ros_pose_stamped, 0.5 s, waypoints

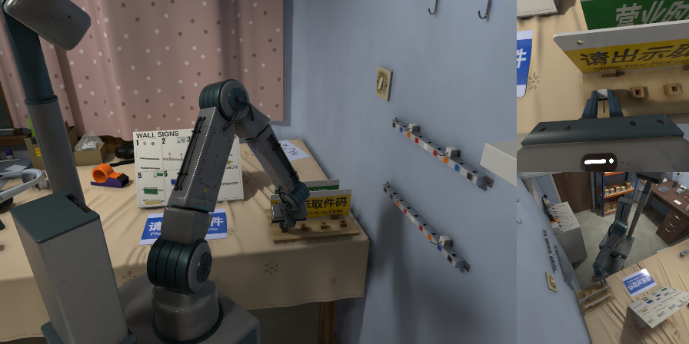R 544 113 51, 35 46 -82, 78 -62 -2, 17. Base. Camera -275 -578 763, 64 63 -43, 69 -72 -3
pose: {position: {x: 0.5440, y: 0.1135, z: 0.0507}, orientation: {x: -0.861, y: -0.411, z: -0.267, w: 0.137}}
gripper: {position: 0.0171}
base: {forward: 0.0000, left: 0.0000, turn_left: 0.000}

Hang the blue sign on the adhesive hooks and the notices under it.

pose: {position: {x: 0.5442, y: 0.1135, z: 0.0673}, orientation: {x: -0.863, y: -0.410, z: -0.263, w: 0.133}}
gripper: {position: 0.0000}
base: {forward: -0.0001, left: 0.0000, turn_left: 0.000}
